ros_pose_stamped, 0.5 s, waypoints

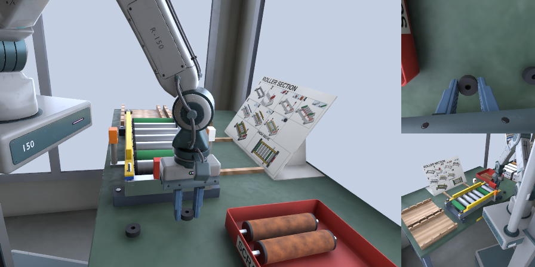R 554 -119 34, 1 0 -100, -91 -41 -1, 29. Base. Camera 601 -544 367, -7 94 -34, 99 11 9
pose: {position: {x: 0.5536, y: -0.1189, z: 0.0336}, orientation: {x: -0.841, y: 0.541, z: -0.004, w: 0.002}}
gripper: {position: 0.0288}
base: {forward: 0.0000, left: 0.0000, turn_left: 0.000}

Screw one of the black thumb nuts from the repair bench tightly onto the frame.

pose: {position: {x: 0.5637, y: -0.0617, z: 0.1415}, orientation: {x: -0.987, y: 0.162, z: -0.002, w: 0.003}}
gripper: {position: 0.0208}
